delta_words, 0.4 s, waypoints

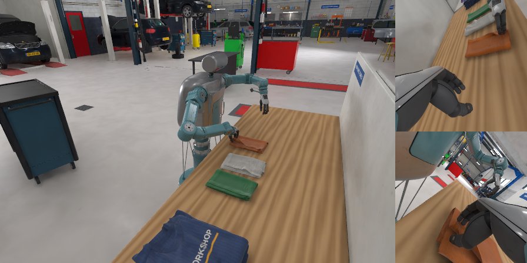R 244 780 1411, 17 95 26, 53 -31 79, 35, tips 15 21 124, 21 72 125, 5 72 125. L 503 671 1654, -3 99 14, -21 -14 97, 37, tips 15 -21 124, 21 -72 126, 4 -72 126. Base. Camera 1623, -1 45 89, 100 3 0

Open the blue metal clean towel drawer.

R left 1 up 2 near 2 tipnear 1 close 1t500498500i500502500m500502500 L right 0 open 1t500500500i500500500m500499501
